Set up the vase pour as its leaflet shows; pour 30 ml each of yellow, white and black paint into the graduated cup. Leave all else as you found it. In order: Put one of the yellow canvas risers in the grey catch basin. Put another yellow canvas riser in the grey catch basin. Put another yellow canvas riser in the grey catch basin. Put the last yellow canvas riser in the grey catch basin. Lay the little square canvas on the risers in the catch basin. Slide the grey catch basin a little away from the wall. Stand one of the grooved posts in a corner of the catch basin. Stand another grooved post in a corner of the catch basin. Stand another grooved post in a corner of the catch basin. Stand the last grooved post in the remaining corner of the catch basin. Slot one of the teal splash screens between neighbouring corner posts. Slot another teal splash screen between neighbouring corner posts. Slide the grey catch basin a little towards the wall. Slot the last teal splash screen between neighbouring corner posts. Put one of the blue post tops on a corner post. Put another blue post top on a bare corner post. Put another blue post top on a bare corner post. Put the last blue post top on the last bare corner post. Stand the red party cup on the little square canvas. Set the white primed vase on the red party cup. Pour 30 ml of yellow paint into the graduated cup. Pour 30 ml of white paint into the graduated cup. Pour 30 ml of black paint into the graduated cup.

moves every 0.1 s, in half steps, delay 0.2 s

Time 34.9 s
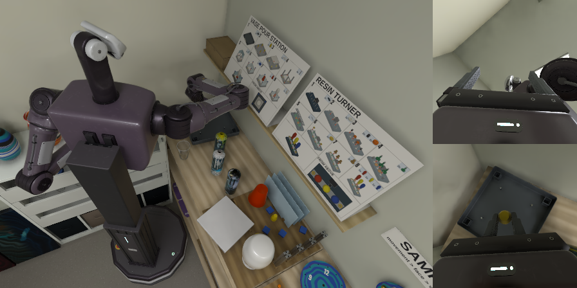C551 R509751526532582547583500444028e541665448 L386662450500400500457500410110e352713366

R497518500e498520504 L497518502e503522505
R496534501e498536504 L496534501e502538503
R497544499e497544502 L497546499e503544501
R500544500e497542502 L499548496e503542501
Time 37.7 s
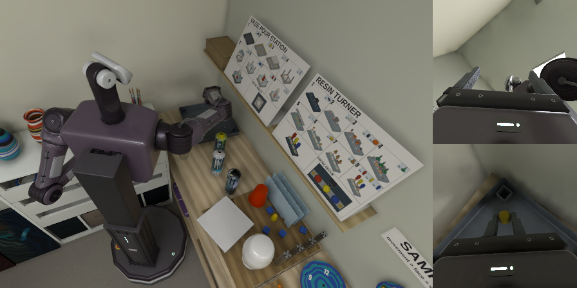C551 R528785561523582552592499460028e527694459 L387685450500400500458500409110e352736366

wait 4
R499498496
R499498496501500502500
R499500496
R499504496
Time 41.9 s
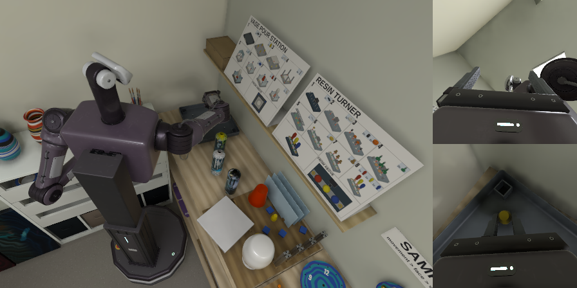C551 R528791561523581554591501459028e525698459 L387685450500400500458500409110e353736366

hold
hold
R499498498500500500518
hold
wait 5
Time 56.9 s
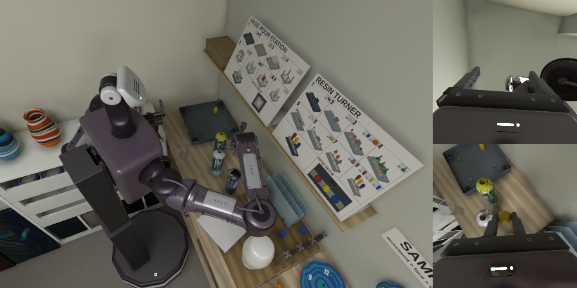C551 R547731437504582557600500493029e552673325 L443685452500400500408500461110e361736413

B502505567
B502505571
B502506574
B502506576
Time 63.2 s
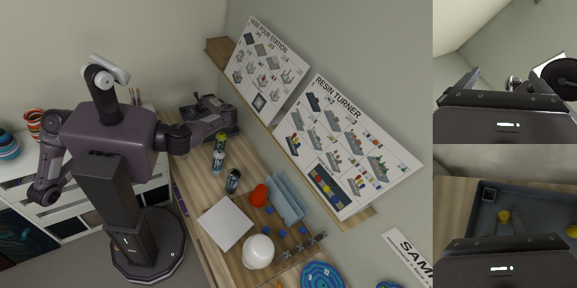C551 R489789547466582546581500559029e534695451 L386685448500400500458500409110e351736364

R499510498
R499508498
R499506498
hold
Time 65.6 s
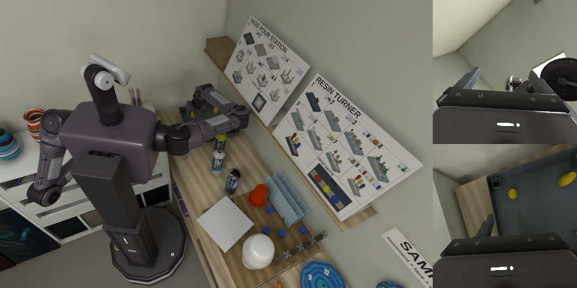C551 R489766525480590538597514518050e545685440 L386685448500400500458500409110e351736364

R499440413478554500500e504474495 Le501500502
R499440413480554499500e501456497
R498442412480554499500e497440499
R498442412482554498500e495430496
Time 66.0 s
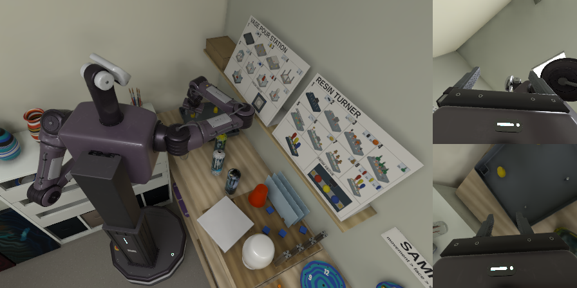C551 R489753506492595529596515476050e548679436 L386685448500400500458500409110e351736364

R497442415483552497500e489424495
R497448425485546496500e485422493
R497458436489540495500e483430492
R499470452492530496500e486444490
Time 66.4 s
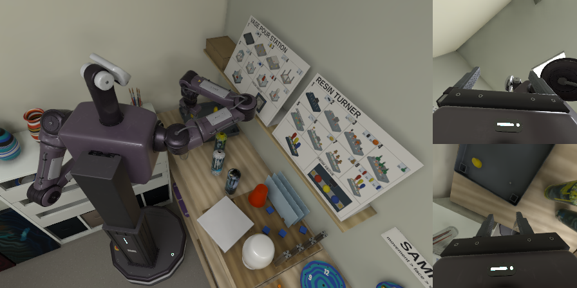C551 R489740488503598518579509439050e547664435 L386685448500400500458500409110e351736365

R498480470493518497500e489464495
R499490484496508498500e494484499
Re498496501
hold
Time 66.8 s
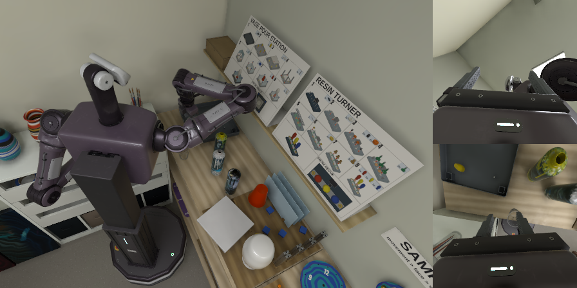C551 R489733477509599511563504422050e544652432 L385685448500400500458500409110e352736365

R499498498
hold
B500499495
B499498486
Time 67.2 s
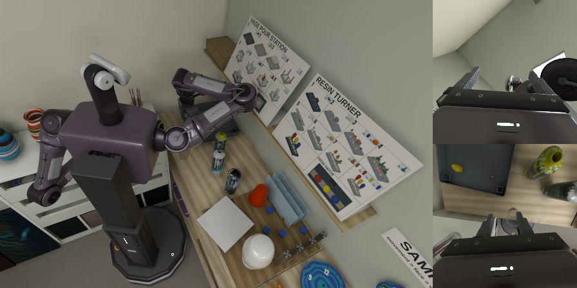C551 R489733477509599511562503422050e544652433 L386685448500400500458500409110e352736365

B498496475
B496495466
B496493457
B495492449
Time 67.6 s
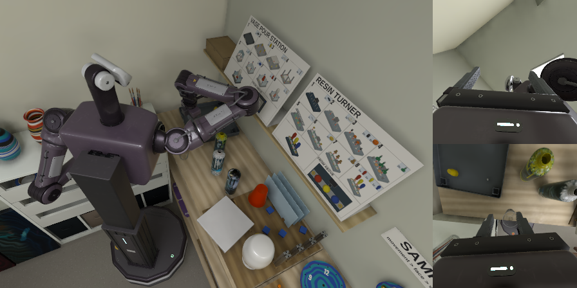C551 R495732473510599510558502419050e546652427 L390685450500400500453500412110e351736367

B494491442
B494490435
B494489430
B493489426
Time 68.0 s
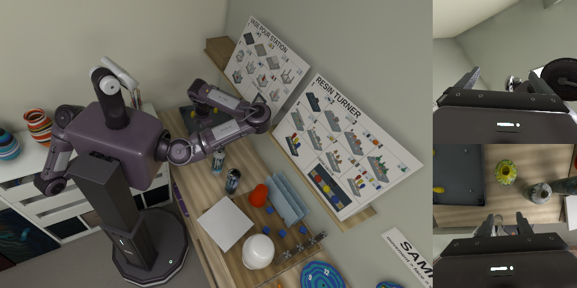C551 R511733457511599508544503410050e554652405 L404685452500400500439500421110e352736376

B492488423
B492488422
B492488422
B492488423
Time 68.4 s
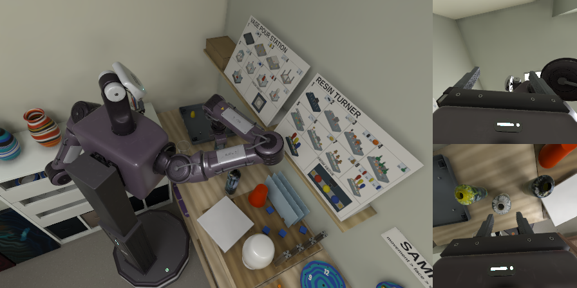C551 R530733431513599505522503402050e560652372 L425685451500400500422500437110e357736389

B493489425
B493490429
B494490433
B494490440
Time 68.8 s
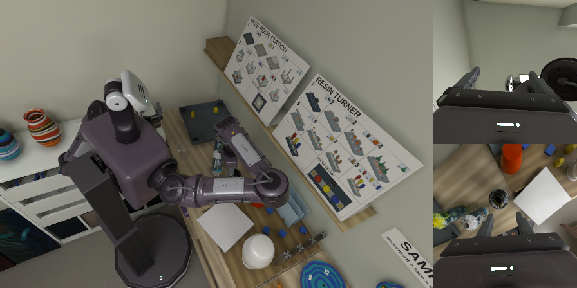C551 R543733401514599503498503400050e557652336 L445685445500400500410500457110e364736401

B495492447
B496493455
B497494463
B497496472
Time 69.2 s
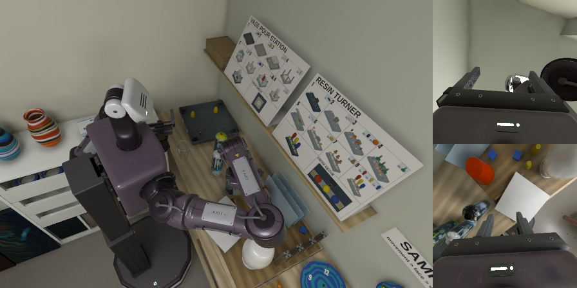C551 R547733377514599500480503402050e549652309 L459685437500400500404500474110e371736409

B498497482
B499499492
hold
hold
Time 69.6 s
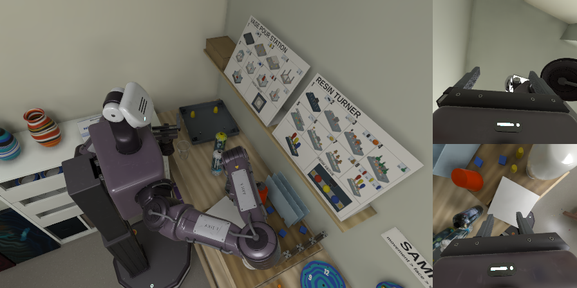C551 R547733366514599499473503404050e543652297 L464685434500400500402500481110e376736412

hold
hold
hold
R516516500500510502500e500492508
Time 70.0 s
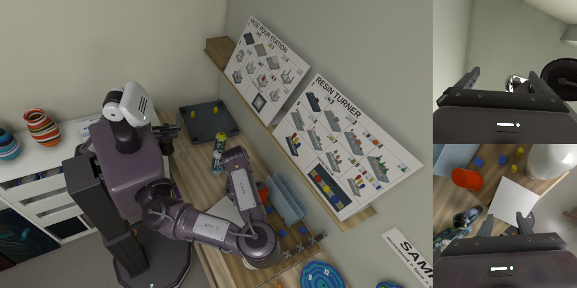C551 R547733367514599499473503404050e543652296 L464685434500400500402500481110e376736413

R536536503500522504500e500484518
R556556501498536502500e509494528
R570572494496548500500e521514536
R570580480492554498500e525528541
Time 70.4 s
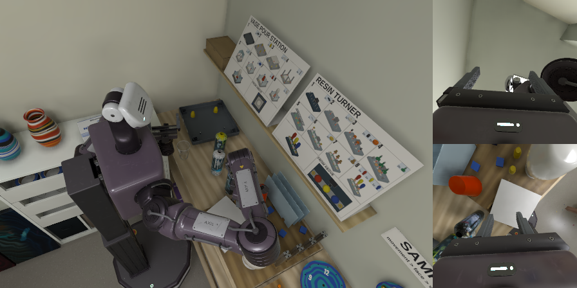C551 R553738367512599497462502408050e543650298 L463685434500400500402500481110e376736413

R565580467488556496500e525532543
R557576461484556492500
R549572457482556490500
R541566451480556488500
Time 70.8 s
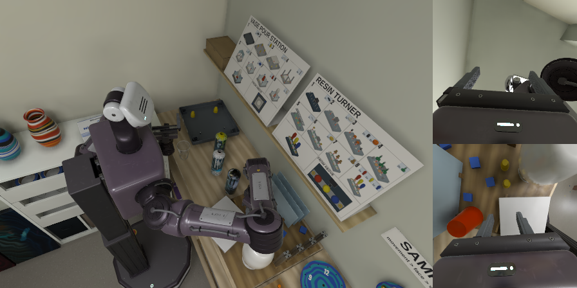C551 R569756362510598485428496431050e548655307 L464685434500400500402500481110e376736413

R533562447480552486500
R523556450480544484500
R515550456482536486500
R509542472490522492500
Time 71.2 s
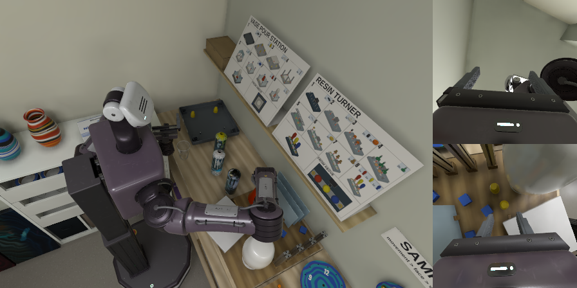C551 R578771351509594466406497466050e552663316 L464685434500400500402500481110e376736413

R500534488496508496500
R496518498
hold
hold
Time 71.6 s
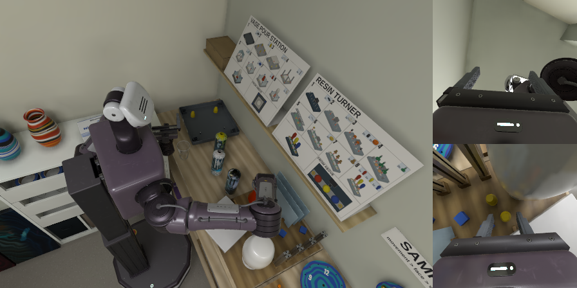C551 R579780346508591459402500480050e554670321 L464685434500400500402500481110e375736413

hold
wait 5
R498514498
R498530498500502500500e502512516
R498536498
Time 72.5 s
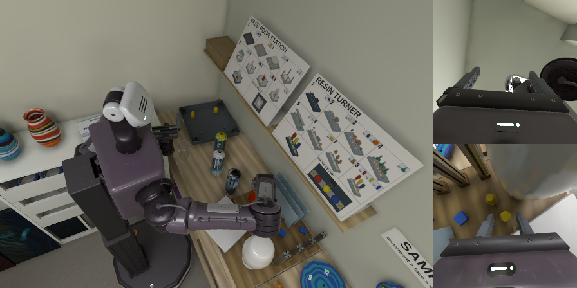C551 R579780346509591459402500480050e554671322 L464685434500400500402500481110e376736413

R498536500
R498532500
R498524500
R498512500
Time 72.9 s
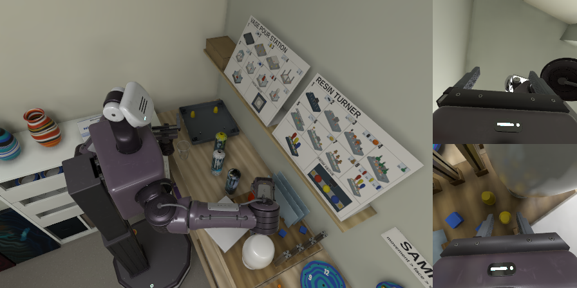C551 R579788346508591458402500481050e555675325 L464685434500400500402500481110e376736413

hold
hold
R498498500500500500460
R498498500500500500460
R498498500500500500460
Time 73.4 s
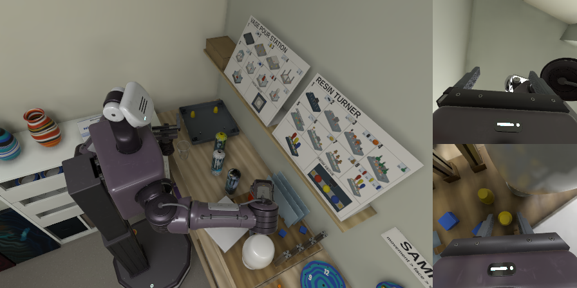C551 R580791346508591459402500480050e555677326 L464685434500400500402500481110e375736413

hold
hold
R498498500500500500460
R498498500500500500471
hold
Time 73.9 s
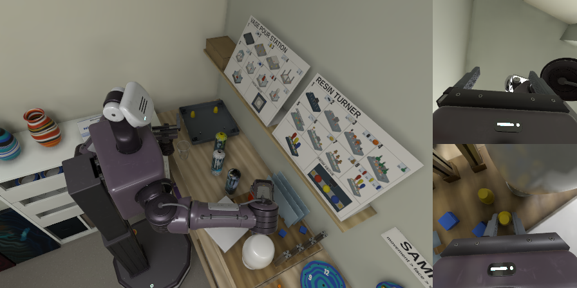C551 R580791346508591459402500480029e555677326 L464685434500400500402500481110e376736413

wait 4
R498482500
R496466502
R494458506500496500500
R490452512500492500500
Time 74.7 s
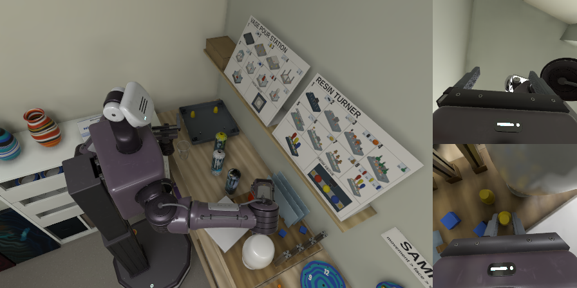C551 R580789346508591459402500480028e555676325 L464685434500400500402500481110e376736413

R483436528500484500500
R475420543500476500500
R471410551500470500500e488434520
R469406553500468500500e479416532
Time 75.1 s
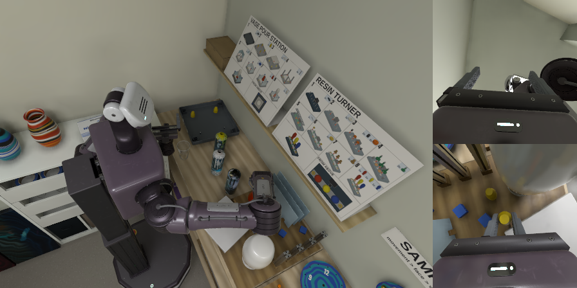C551 R577776351512591460404500471028e554670323 L464685434500400500402500481110e375736413

R469402553498468500500e471410535
R469404553498470500500e465412535
R471408551500470500500e459420529
R471410549500470500500e455424523
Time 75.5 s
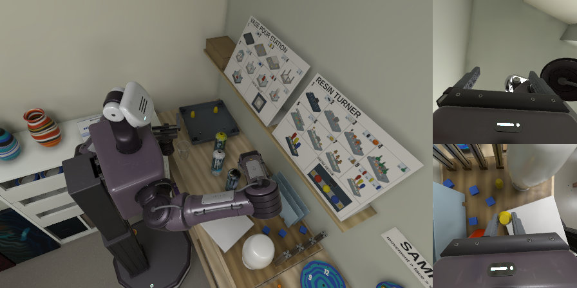C551 R571755363522591464414500449028e550652328 L463685434500400500402500481110e376736413

R473420543500474500500e456434521
R479436536500480502500e464452513
R485456526500486502500
R492470516500490500500
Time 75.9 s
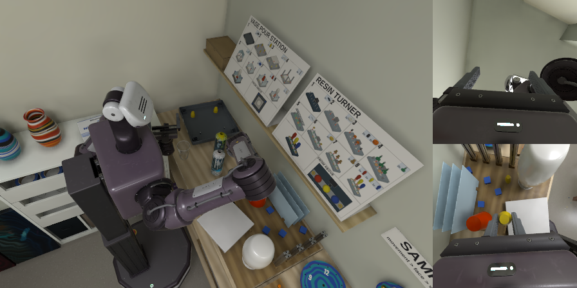C551 R565737373529591469427500432028e540635333 L463685434500400500402500481110e376736413

R496484508
hold
hold
hold
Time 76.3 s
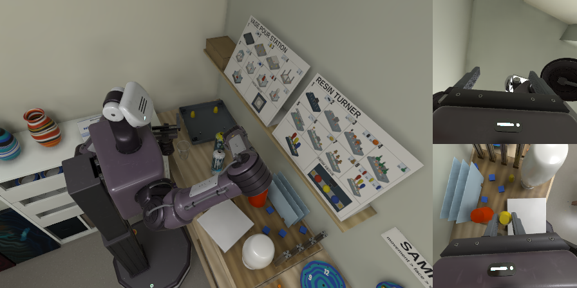C551 R564732376531591471431500427028e536631334 L464685434500400500402500481110e376736413

hold
hold
R498500496
hold
R498500498
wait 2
B500500501
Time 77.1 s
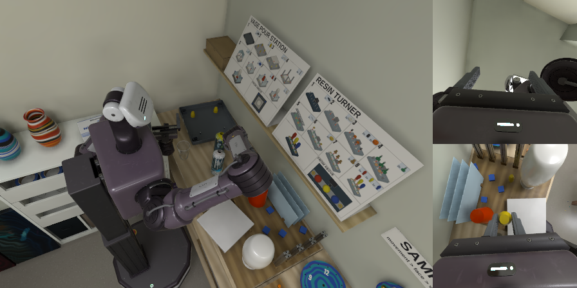C551 R563732376530591471431500428028e536631333 L464685434500400500402500481110e376736413

B500501506
B501503517
B503506530
B504508542
B504510551
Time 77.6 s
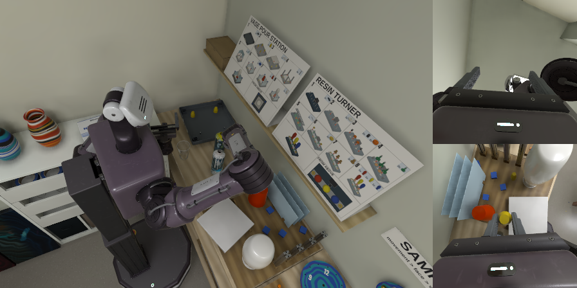C551 R563732381531591472434500425028e537631336 L461685435500400500403500478110e374736412

B504511560
B504513566
B505514571
B505514574
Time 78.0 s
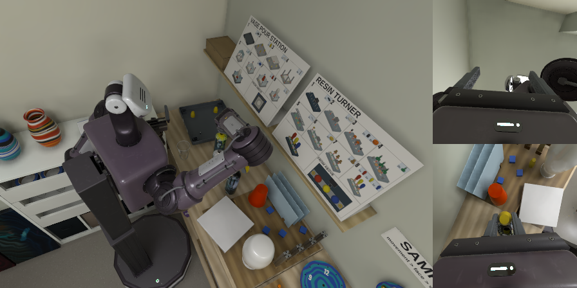C551 R558732407536591477447500415028e540631357 L448685444500400500408500462110e367736406

B505514576
B505514574
B505513571
B504512565
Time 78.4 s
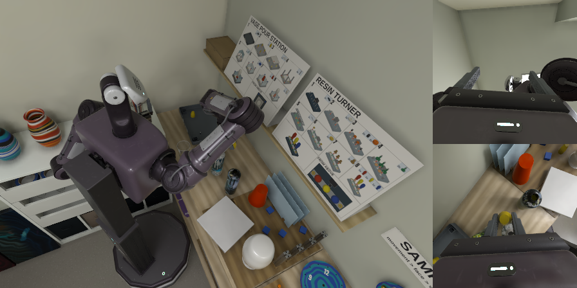C551 R543732441540591486468500405028e537631387 L428685451500400500419500442110e358736396

B504511558
B503509549
B503507539
B502505528
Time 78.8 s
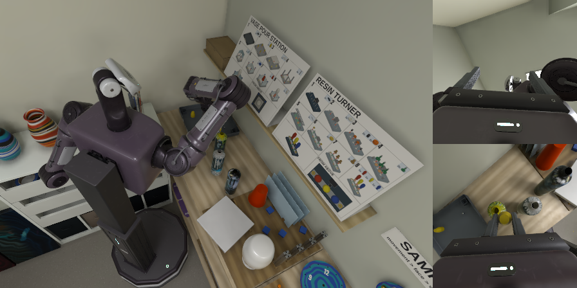C551 R525732465542591494487500401028e530631412 L410685453500400500432500427110e352736385

B501503516
hold
hold
R509514511500496500500 B500500500
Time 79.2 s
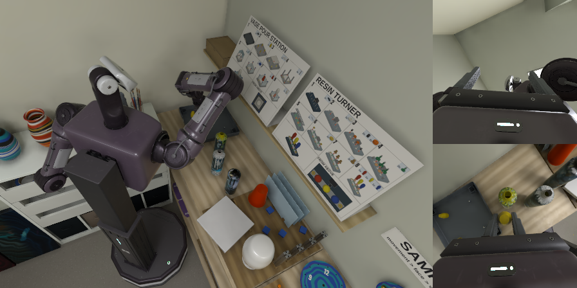C551 R517732474542591497494500400028e525631423 L403685453500400500437500422110e351736380

R517530529500492500500
R526550549500488500500
R534564565500484500500
R538570571503482500500e505558542
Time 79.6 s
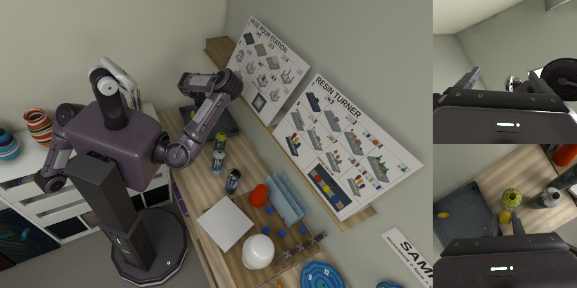C551 R520737478542591499498499400028e524633426 L404685453500400500437500422110e351736380

R541572574503480500500e518576540
R541574574503480500500e521586537
R541574574503480500500e515590535
R538574574503480500500e512596529
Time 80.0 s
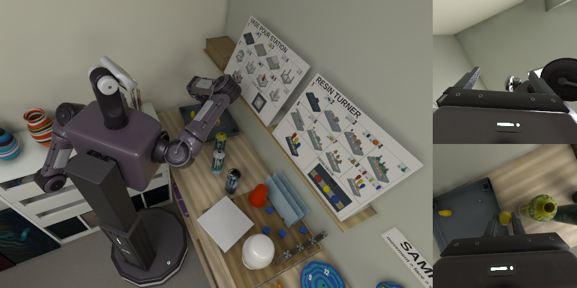C551 R529753495542591504512499401028e526646435 L404685453500400500437500422110e351736380

R540574576503480500500e507606525
R540572573500480500500e494602522
R538568566500482500500e483596522
R529562552503486500500e476582518
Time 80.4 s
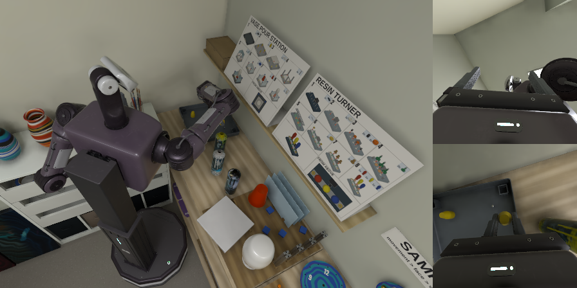C551 R538770511540591511527500404028e528667442 L404685453500400500437500422110e351736380

R519554536503490500500e472564513
R508542518e478554510
R502530504
R499516499500498500500
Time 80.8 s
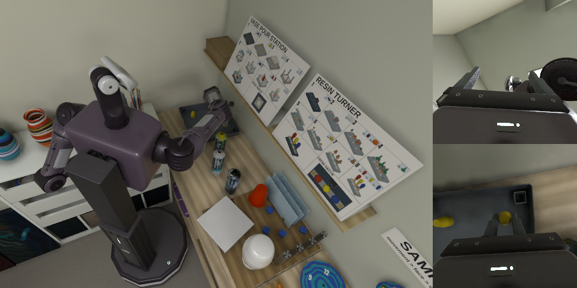C551 R544783522539591515536500407028e523684446 L404685453500400500437500422110e350736380

hold
hold
hold
hold
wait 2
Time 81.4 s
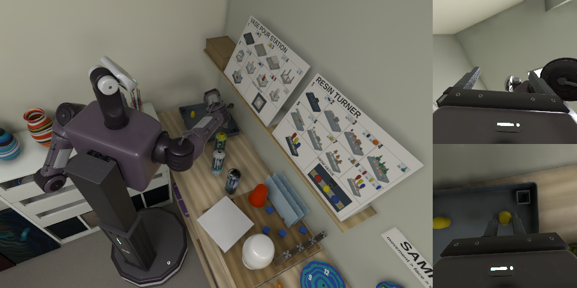C551 R544786522539591515536500407028e522689446 L404685453500400500437500422110e350736380

hold
R498500496
R497504497501500499500
R497508497
R497508497
R497508497
R500510497
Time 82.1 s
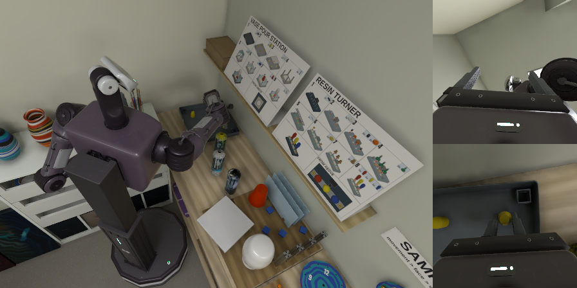C551 R543788522540591515536500407028e522690446 L404685453500400500437500422110e350736380

R500510497
R498508496
R498508496
R500508497
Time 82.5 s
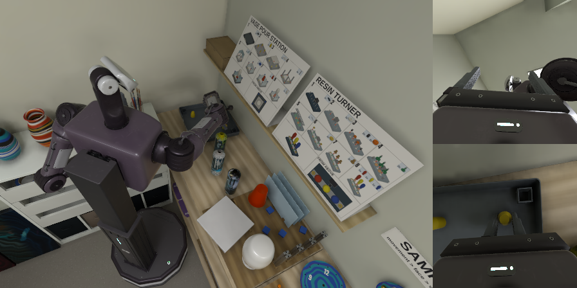C551 R543790522540591515536500407028e520691446 L404685453500400500437500422110e350736380

R499506499
hold
hold
R500498497500500500518
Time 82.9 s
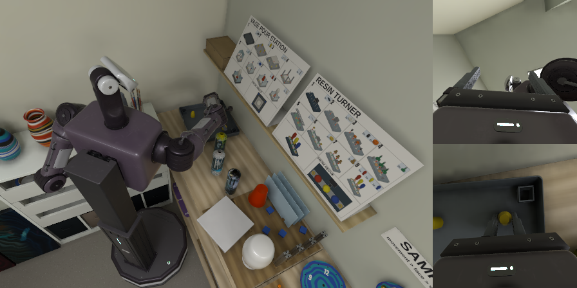C551 R543792522540590515536500407028e519693446 L404685453500400500437500422110e350736380

hold
hold
hold
hold
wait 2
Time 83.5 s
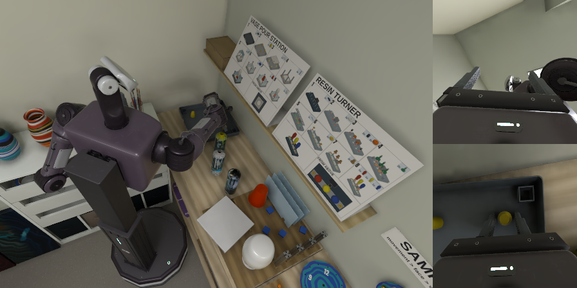C551 R543792522540591515536500407046e519693447 L404685453500400500437500422110e350736380

hold
R500476497
R500452494
R493432483501504501500
R483422468500510503504
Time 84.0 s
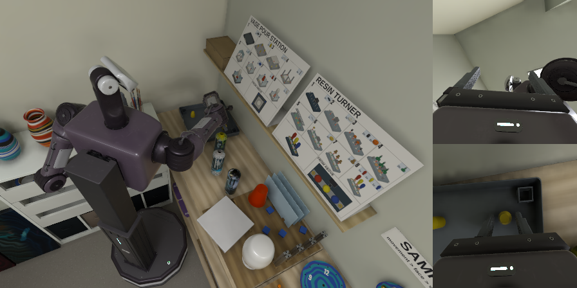C551 R543789522540590516536500407046e520692446 L404685453500400500437500422110e350736380

R473416449500516503500
R462416431500520503500
R457416425499522504500e528436477
R456416423499524504500e512416481
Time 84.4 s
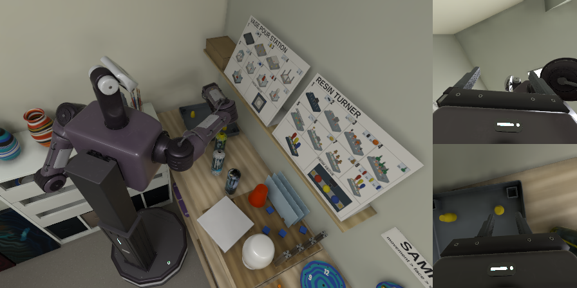C551 R539772514539591513528501404046e530680442 L404685453500400500437500422110e350736380

R457416422497524503500e499402480
R457416422497524503500e487398478
R457416422497526503500e480400474
R459420423497524503500e471400469
